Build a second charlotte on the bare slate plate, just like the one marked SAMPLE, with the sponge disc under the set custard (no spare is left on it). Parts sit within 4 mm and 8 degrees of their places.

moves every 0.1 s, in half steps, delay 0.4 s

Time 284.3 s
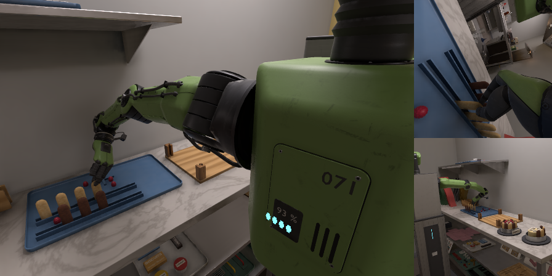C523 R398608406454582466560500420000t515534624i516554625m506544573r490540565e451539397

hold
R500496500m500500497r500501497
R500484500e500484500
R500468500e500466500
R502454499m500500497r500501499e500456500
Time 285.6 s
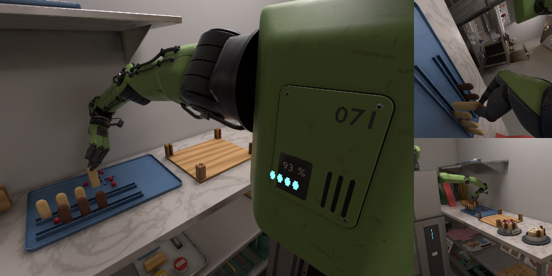C523 R398592406455582465561500421000t515534624i517554625m507544563r490542556e451525397

R502480499e501472502
R502494499
hold
Rt502510497
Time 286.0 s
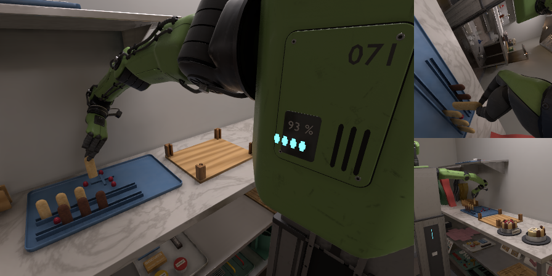C523 R398582406454582465561500421000t515534624i517554625m507545563r490543556e451515397

hold
hold
B498500498
B490500490
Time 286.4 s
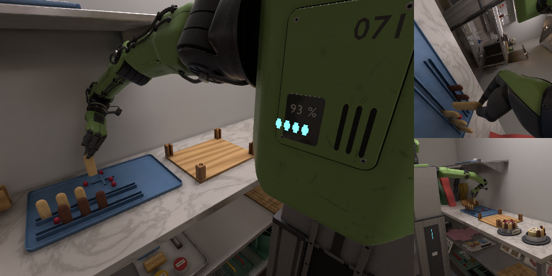C523 R398581406454582465561500420000t515534624i517554625m507545563r490543556e451512397

B479500479
R508498507 B468501469
B459502459
B450502451
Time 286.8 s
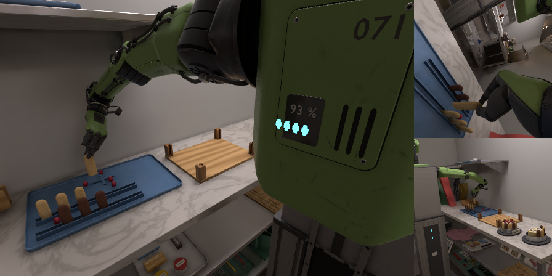C523 R399581407454582466560500420000t515534624i517554625m507545563r490543556e451512398

R504498502 B443503445
B437503439
B434504435
R506496501 B431504433
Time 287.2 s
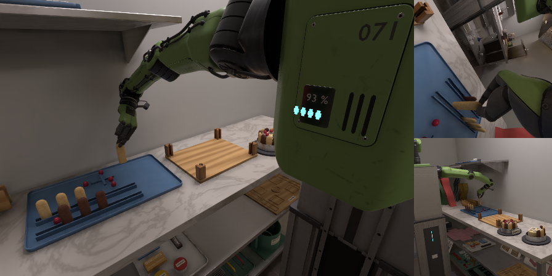C523 R421581431451582471552500414000t515534624i517554625m507545563r490543556e469512413

B432504433
R500498497 B434504436
B438504440
B443503445
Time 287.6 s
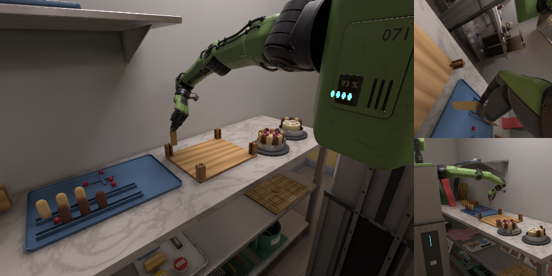C523 R468581468446582480535500406000t515534624i517554625m507545563r490543556e509512440

B451503453
B459502461
R495500497 B468502471
R492500496 B479501481
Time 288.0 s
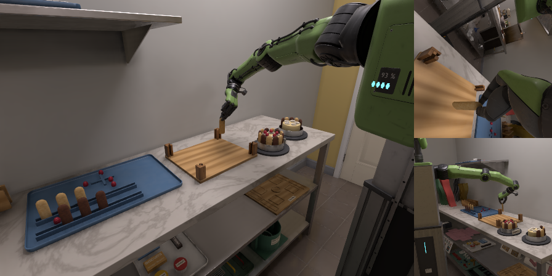C523 R522581496443582491517500401000t515534624i517554625m507545563r490543556e558512461

R492500496 B491501492
R489500496 B498501493
R490500498 B501501483
R500500500 B501501467
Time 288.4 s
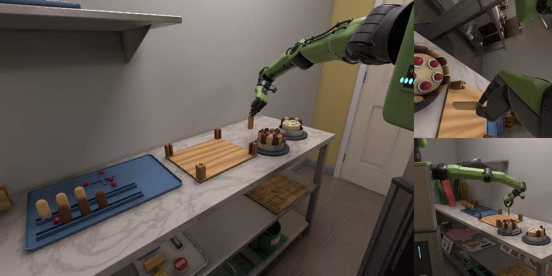C523 R556581507442582497506500400000t515534624i517554625m507545563r490543556e591512469

B500501453
R511498501 B500501442
Rt503510497i501492497 B500501434
B500501428
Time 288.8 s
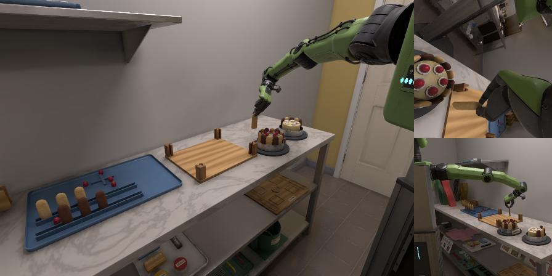C523 R560581509443582499502501400000t515534624i517554625m507545563r490543556e597512471

R499500498 B500501426
B501501426
B501501428
B500501432
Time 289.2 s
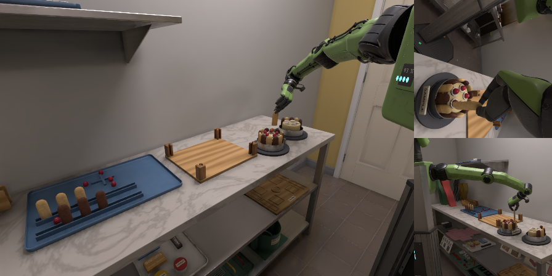C523 R592581518443582509485500401000t516534624i517554625m507545563r490543556e618512473

B500501440
B500501452
R497498500 B501501464
R496498501 B501501478
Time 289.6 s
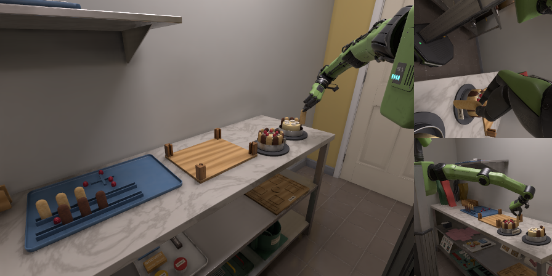C523 R630581520447582521464500407000t517535624i517555625m507545563r490543556e646512471

hold
R493500501
hold
Rt500510497i501491497
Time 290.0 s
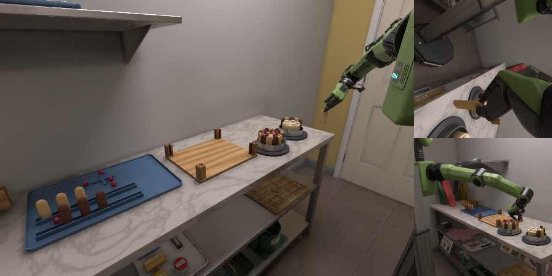C523 R653581518450582528451500413000t517535624i517555625m507545563r490543556e665512466

hold
hold
R483500517498510497500 B500500500
R463500534496522495500
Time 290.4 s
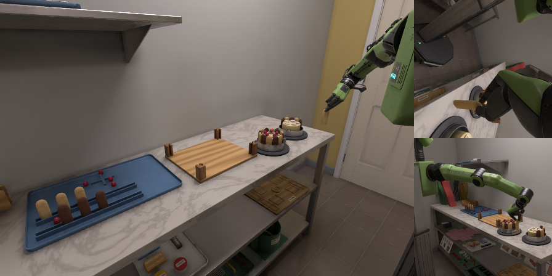C523 R653581518450582528451500413000t517535624i517555625m507545563r490543556e666512466

R441498555495534491500
R427498566494544489500
R418498573494550489500
R416498575497554490500
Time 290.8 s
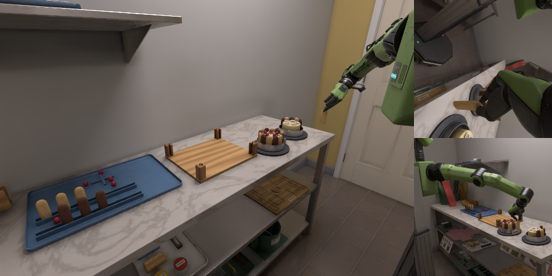C523 R651581520453583530447500416000t516535624i516555626m507545563r490543556e665512466

R417500572498558491500
R420500567499558493500
R422500560502558493500
R426500554505558493500
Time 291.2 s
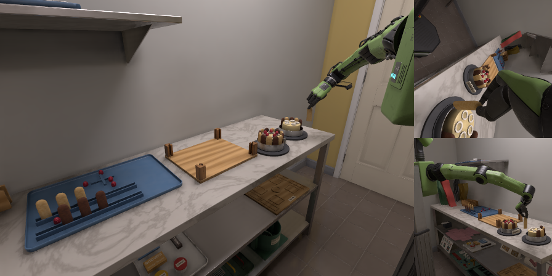C523 R636581534471587539422502437000t516535624i516555626m507545563r490543556e661508469

R429500546506556495500
R433500538510554497500
R438500532514554499500
R443500525516552500500
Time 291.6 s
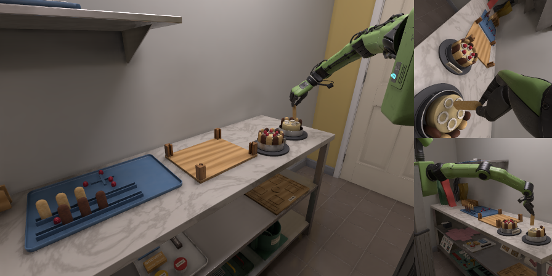C523 R620581548494589546404507475000t516535624i516555626m507545563r490543556e654503472

R451500516517544502500
R462500510515534503500
R477500506511522501500
R487500503508514501500
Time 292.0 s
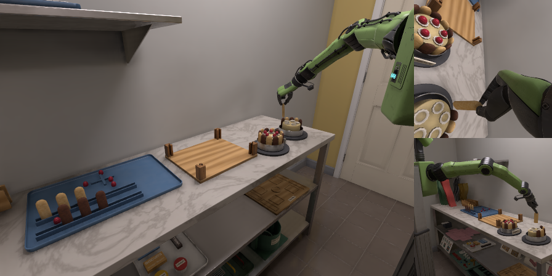C523 R607581556516585550402509515000t516535624i516555626m507545563r490543556e646496474

R493500501
hold
hold
hold
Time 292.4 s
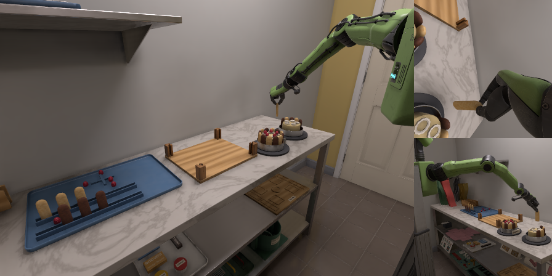C523 R600581558526580553407505537000t516535624i516555626m507545563r490543556e637492476

R508498501501498502500
R516496500502498503500
R526496500502498506500
R530496499503496507500
R529502495506494508500t500509498i502490497
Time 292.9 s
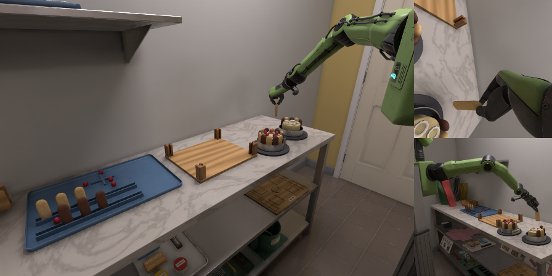C523 R600581558527580554408505539000t516535624i516555626m507545563r490543556e635492476

R524510491506494511500
R514514489505494509500
R504514489503494507500
R498510491504496505500
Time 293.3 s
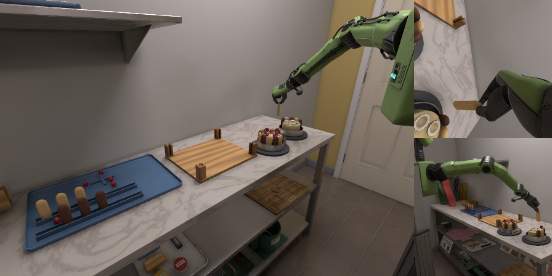C523 R604580559523580556407500537000t516535624i516555626m507545563r490543556e644495475

R498506494504496505500
R498502497
hold
hold
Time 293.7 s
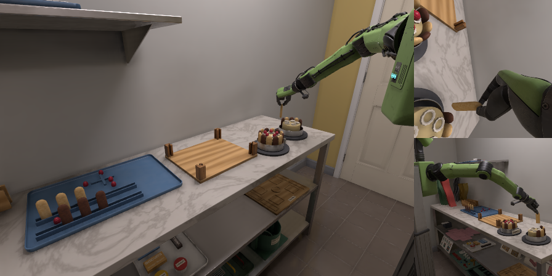C523 R607583557515579560406493533000t515535624i517555626m507545563r490543556e655503472

R499500498
R499510498e498508501
R500526500e498524501
R501540502e498538501
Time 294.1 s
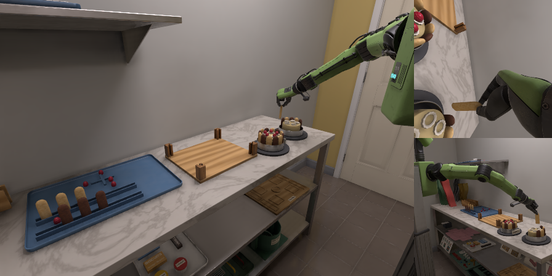C523 R607584556512578561405491531000t515535624i517555626m507545563r490543556e657506470

R501544502e498542501
R498538501e498536501
R499524498t502509497e498522501
hold
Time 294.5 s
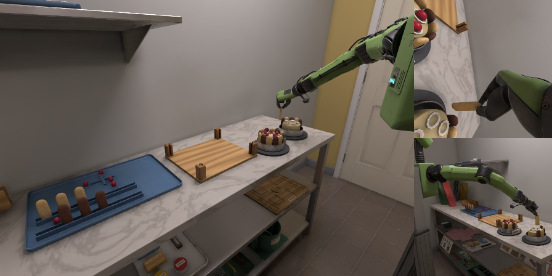C523 R607587556512578561405491531000t515535624i517555626m507545563r490543556e657509470

hold
hold
R500500500
hold
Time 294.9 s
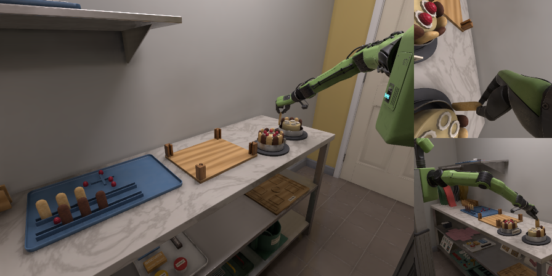C523 R607594556512578561405491531000t515535624i517555626m507545563r490543556e657516471

R500500500499502498500
R503500500497504500500
R504498502497504500500
R507500502494506499500
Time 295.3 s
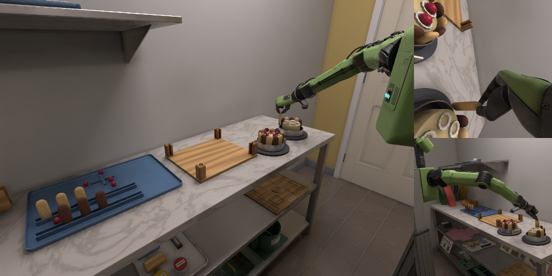C523 R607594556512578561405491531000t515535624i517555626m507545563r490543556e657516470

R507500502494508499500
R504500502494510499500
R504500502496508498500
R501500502496504498500
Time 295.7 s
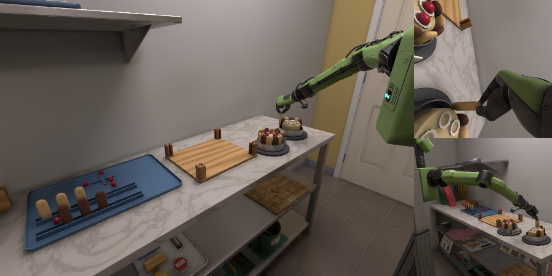C523 R608594556514579559406492534000t515535624i517555626m507545563r490543556e657515471

hold
R500500500500502500500
hold
hold
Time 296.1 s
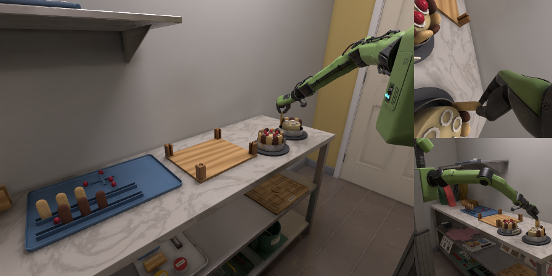C523 R609594557518581555408494539000t515535624i517555626m507545563r490543556e653512472

hold
R502510499e502510499
R502526499e502528499
R500542500e502540499
R498546501e500544500
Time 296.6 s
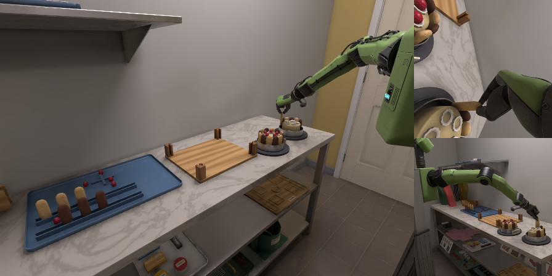C523 R609594557519582555409494540000t515535624i517555626m507545563r490543556e652511473

R497540502e498542501
R498526501e498528501
hold
hold
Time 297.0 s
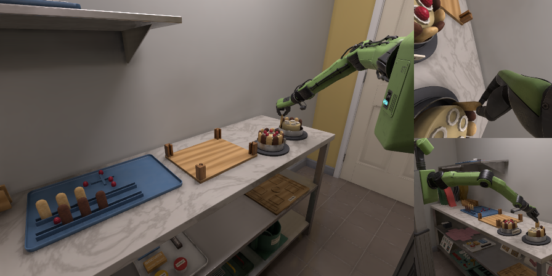C523 R609599556519582555409494540000t515535624i517555626m507545563r490543556e653516472

hold
Rt503509497
hold
Rt501506498i500494498
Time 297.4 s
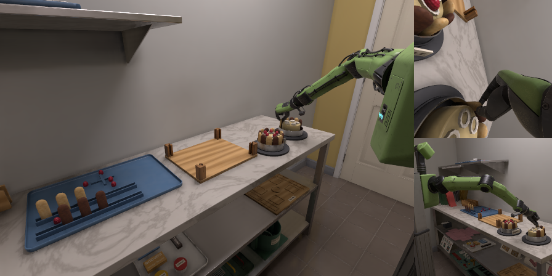C523 R609606557519581555409494540000t515535624i517555626m507545563r490543556e652522473

Rt500501500i500499500
Rt499499500i500501500
Rt499497500i500502500
Rt500496500i500503500
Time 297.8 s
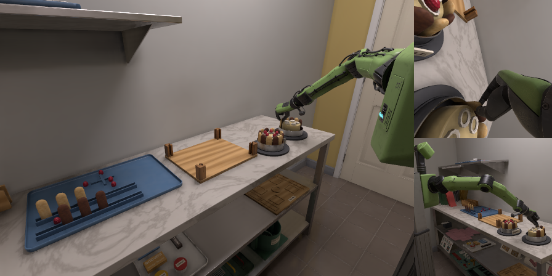C523 R609606557519582555409494540000t516535624i517555626m507545563r490543556e652522473

Ri500504500
Ri499505500m500500502r500499502
Rt500501500m500499505r500499505
Ri499502499m500499504r500499505
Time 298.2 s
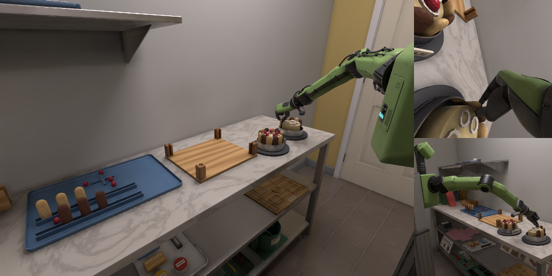C523 R609606557519582555409494540002t515533624i516556626m507545563r490543556e652522473

Rm500499507r500499506
Rm500500504r500499505
Rm500501504r500499504
Rm500500502
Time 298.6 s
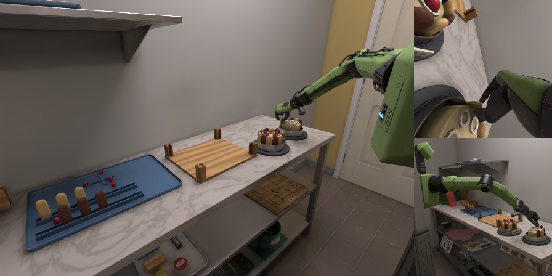C523 R609606557519582555409494540007t515531624i516561626m507544565r490542558e652522473

Rm499500502r500500501
Rm499500502r500500501
R500496500m500500502
R500484500m500500502e500486500
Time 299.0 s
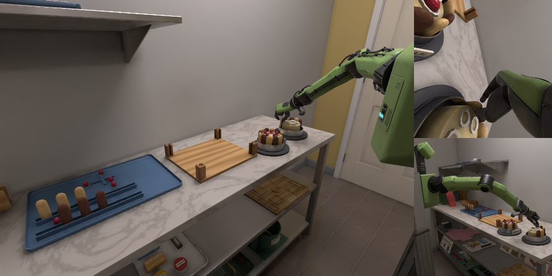C523 R609606557519582555409494540006t515532624i515562625m507544571r490540565e652522473

R499470498e500472500
R499462498e500462500
R500466497e500468500
R502482499
hold
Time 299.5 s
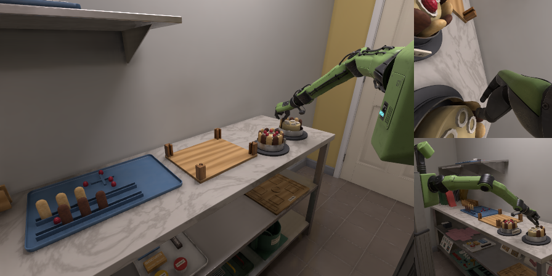C523 R609603557519582555409494540006t515532624i515562625m506543574r490540566e652521473

hold
hold
R499498498
hold
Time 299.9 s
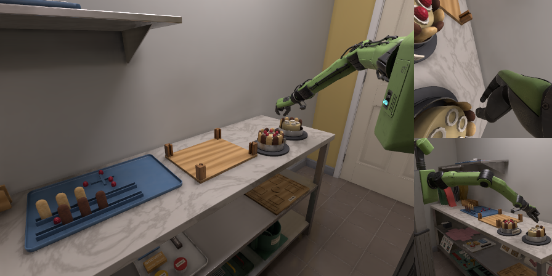C523 R609598557519582555409494540006t515532624i515562625m506544574r490540566e652515473

B500500507
B500500520
R497498500 B500500538
R493498498 B500500552
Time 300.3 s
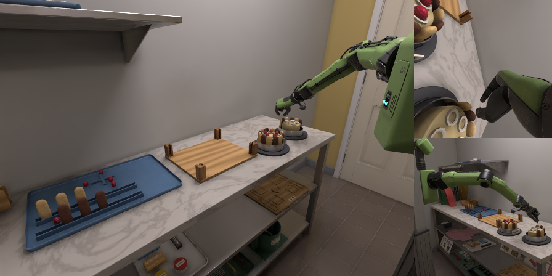C523 R609598557519582555409494540006t515532624i515562625m506544574r490540566e652515473

B500500563
B500500568
B500500569
R500498497500498500500 B500500565
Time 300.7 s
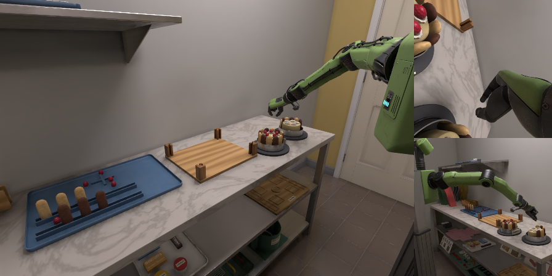C523 R593598555514582556406494533006t515532624i515562625m506544574r490540566e645515474

B500500556
R502500499500500500500 B500500544
B500500529
R502500503 B500500513
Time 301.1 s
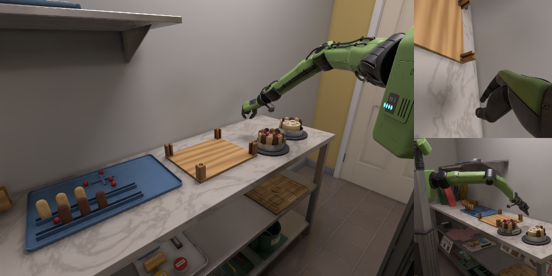C523 R551598545503581558401494514006t515532624i515562625m506544574r490540566e620514476

R504500505 B503500507
B510500514
B518500527
R492500496 B525501538
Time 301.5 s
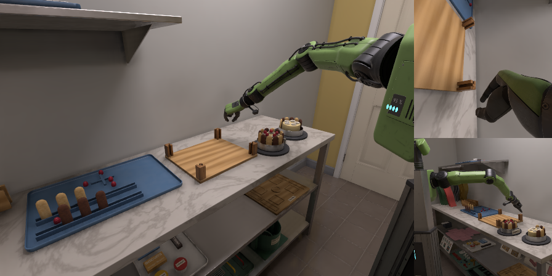C523 R529598535496581558400494502006t515532624i515562625m506544574r490540566e602514474

R491500495 B532501548
B538502556
B543502564
R496500498 B546503571
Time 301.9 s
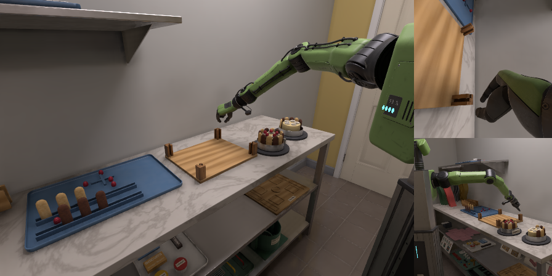C523 R514598530493582557400494496006t515532624i515562625m506544574r490540566e593515473

B549504576
R496498495 B552504579
B553504578
B552504578
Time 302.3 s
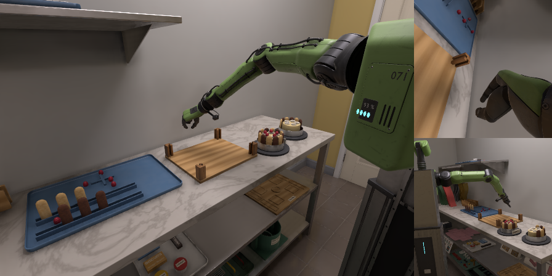C523 R467598508483582555402494479006t515532624i515562625m506544574r490540566e557514466

B550504576
B548504572
B545503567
B540503560
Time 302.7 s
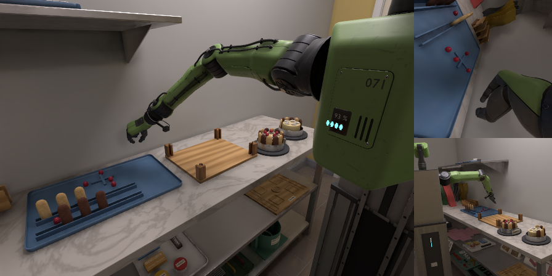C523 R410598464470582550410494456006t515532624i515562625m506544574r490540566e508514446

R504498502 B535502552
B528502542
B522501532
R502498503 B514501522
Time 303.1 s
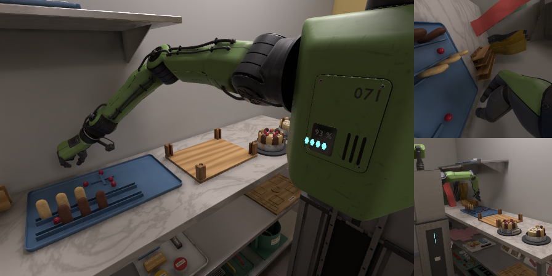C523 R370598415461582542422494438006t515532624i515562625m506544574r490540566e468514417

B507501511
R502500506
hold
R502498503
